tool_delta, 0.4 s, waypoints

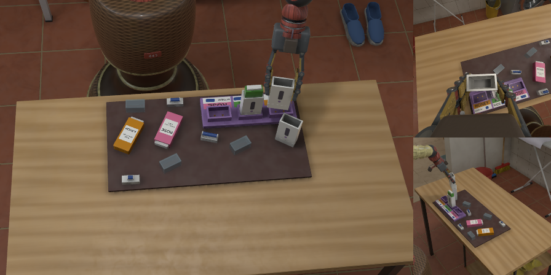R 255 1401 977, -6 89 -46, -99 0 14, 58. Camera 2442, 3 86 51, 100 -4 0

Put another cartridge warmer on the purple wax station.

R430485511509499481491
